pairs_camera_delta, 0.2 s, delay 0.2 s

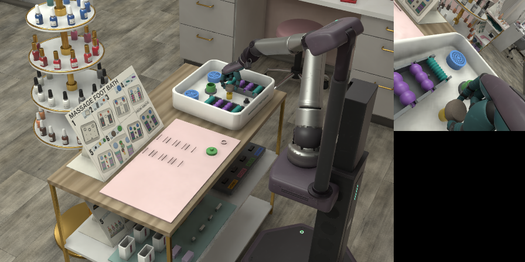R 149 -199 2577, 0 80 60, -98 -13 18, 22, tips 15 21 124, 15 70 125, 6 45 62, -10 42 56, -22 42 50. Base. Camera 1474, 0 -80 -60

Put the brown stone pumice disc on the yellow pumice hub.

position x=+0 y=+3 z=+0 grip=-16 thumb thumb_x=+2 thumb_y=+20 thumb_z=-4 index index_x=+3 index_y=-19 index_z=-5 middle middle_x=+0 middle_y=-1 middle_z=+1 ring ring_x=+0 ring_y=+0 ring_z=+0 little little_x=+0 little_y=+0 little_z=+0 | base forward=+0 left=+0 turn_left=+0.0
